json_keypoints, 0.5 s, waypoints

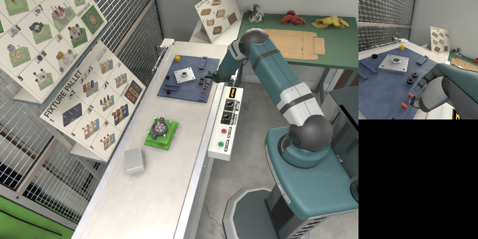R 254 -638 79, 42 -11 -90, -27 -96 -1, 6, tips 15 32 124, 16 63 125, 6 44 74. Base. Camera 425 347 1077, 1 -61 -79, -98 13 -12
{"arm": {"points": [204.1, -624.3, 187.4, 257.9, -625.1, 79.3, 250.7, -650.5, 79.1], "thumb": [14.8, 31.7, 124.1], "index": [15.9, 62.5, 125.2], "middle": [6.1, 43.7, 74.4]}, "base": [0.0, 0.0, 0.000]}

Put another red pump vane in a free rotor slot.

{"arm": {"points": [180.5, -632.0, 171.0, 237.9, -638.3, 65.0, 228.9, -663.0, 64.9], "thumb": [15.0, 31.0, 123.8], "index": [15.8, 62.3, 125.1], "middle": [6.0, 43.8, 74.6]}, "base": [0.2, 0.0, 0.000]}
